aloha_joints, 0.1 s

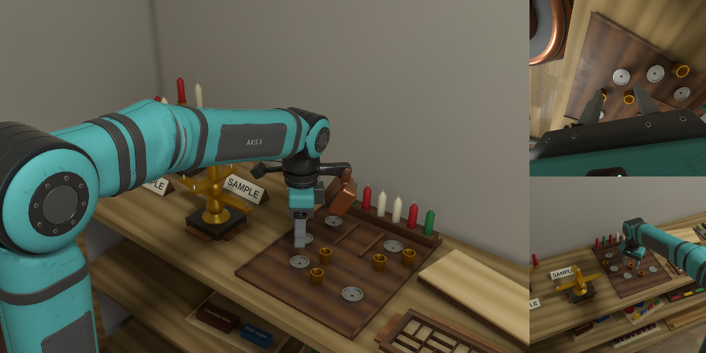R joints -9 -1 112 1 69 54, 615 85 99, -1 1 -100, 72 69 0, 53. Camera -80 -537 782, 60 62 -51, 71 -70 -2
[-0.149, -0.026, 1.957, 0.010, 1.212, 0.948, 0.49]

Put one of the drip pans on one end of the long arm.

[-0.040, -0.023, 1.985, 0.002, 1.178, 0.653, 0.49]
